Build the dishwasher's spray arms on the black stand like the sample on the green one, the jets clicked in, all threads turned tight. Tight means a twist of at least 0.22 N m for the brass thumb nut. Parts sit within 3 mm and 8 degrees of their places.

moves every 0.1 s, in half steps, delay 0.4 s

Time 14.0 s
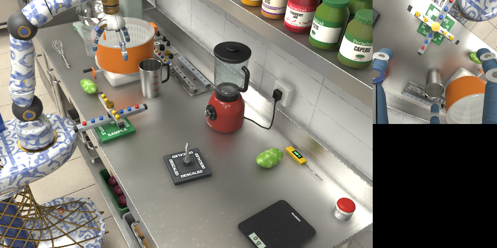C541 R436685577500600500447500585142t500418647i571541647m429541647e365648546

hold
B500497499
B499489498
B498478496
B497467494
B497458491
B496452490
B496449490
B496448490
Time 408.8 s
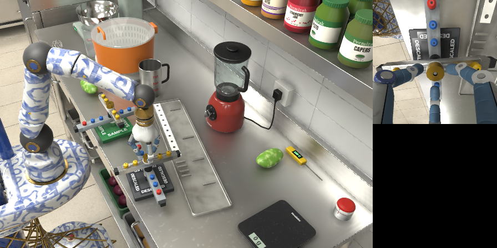C541 R470738484500600500598500478043t500470647i526515646m474515647e394649497

hold
hold
Rt500503500i498499500m502499500
Rt500506500i496497500m504497500
hold
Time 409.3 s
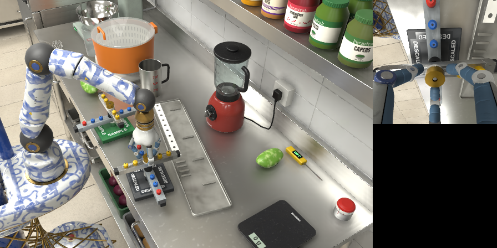C541 R470741484500600500598500478043t500470647i526515646m474515647e395650497

Rt500506500i496497500m504497500
Rt500506500i496498500m505498500
Rt500506500i496498500m505498500
Rt500500499i496498500m505498500
Rt500503499i499499500m502499499
Rt500512495i488493494m513492494
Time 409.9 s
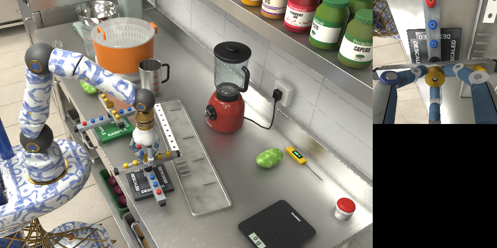C541 R470741484500600500598500478032t500477647i522512647m478512647e395650497

Rt500523490i477487486m524486485
R500500500499502501500t500528485i469483479m531482478
R501498499499510501500
R503498500500518500500
R501498501501524499500
R501498501500526500500i469484479m528482480
R501498501499526499500
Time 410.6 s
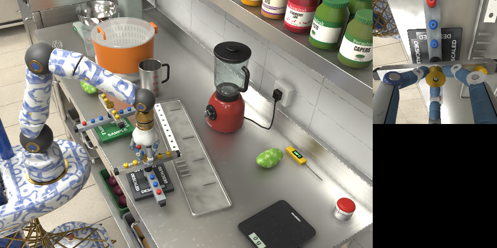C541 R469741484500600500597500477025t500480647i519511646m482511646e395650497

R504498502499524499500
R503498500500518500500i467487479m525479480
R504498502500514500500
R503498500499510499500i466489479m524477480
R503498500500510497500
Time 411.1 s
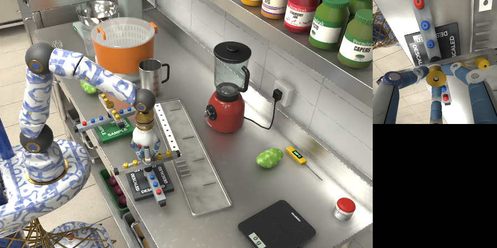C541 R469741484500600500591500458025t500480647i521508646m485513646e395650497

R503498500501510499500i466491479m524475480
R503498500500510500500
R503498500500516500500i465493480m523474480
R503498500499522499500
R501498499499520499500i465494480m522473480
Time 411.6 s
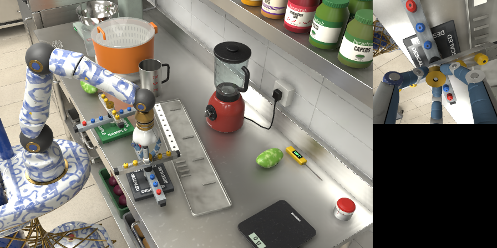C541 R469741484500600500586500449025t500480647i521506646m485514646e395650497

R501498499500514500500t501526485i465496480m522472479
R501498499500510500500t501525486i464497480m521470479
R501498499500510500500
R501496499500512497500t501525486i463499480m520469479
R500500500500498500500
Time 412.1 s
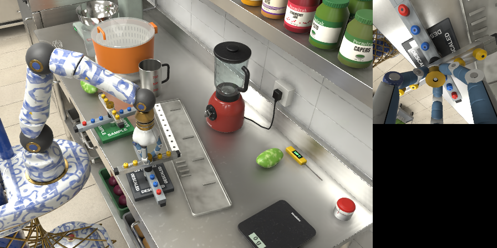C541 R469741484500600500579500439025t500481646i521505645m485515646e396650497

Rt501525485i463501480m520467478
Rt501525486
Rt501525486i463501480m520466478
Rt501525486i463502480
Rt501514493i477498490m515480489
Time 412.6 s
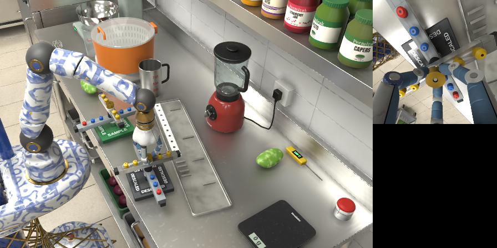C541 R469742484499600500578500438024t500481646i520505645m485515646e396650497

Rt500501500i498500500m502498500
Rt500499500i501500500m499500500
Rt500499500i501502500m498500500
Rt500499499i500502499m497500499
Rt500498500i501503500m497500500
Rt500491499i505507500m492502500
Rt500485500i512512501m487503501
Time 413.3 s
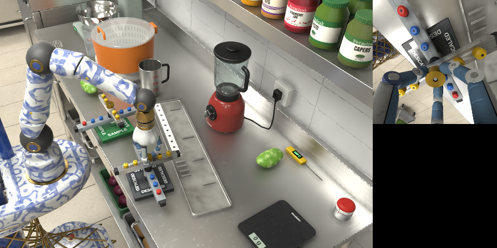C541 R469741484499600500578500437028t500479647i522504646m484517646e396650497

Rt500482500i515515500m484505500
Rt500486500i513512500m486505500
Ri513512501
Rt500496500i514513502m495502500
Ri515514502
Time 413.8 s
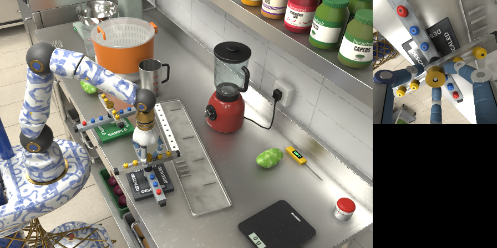C541 R469742484499600500578501437046t500467646i527511645m474518647e396650497

Ri516515502
R506490500i517516502m499500500
R507466499i518517501
R514454474500502500500i518516501
R524464425500504500500i510506500
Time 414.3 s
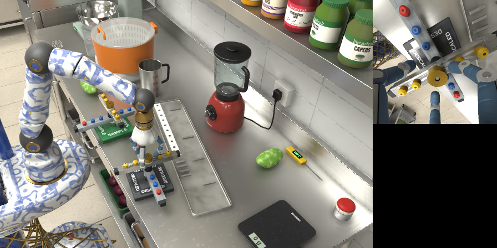C541 R469741484499600500578501437065t500456646i531516645m463522646e395650497

R529496388500506500500i495494500
R531542384i490490500
R525570402500504500500
R520572423499504499500
R513556443
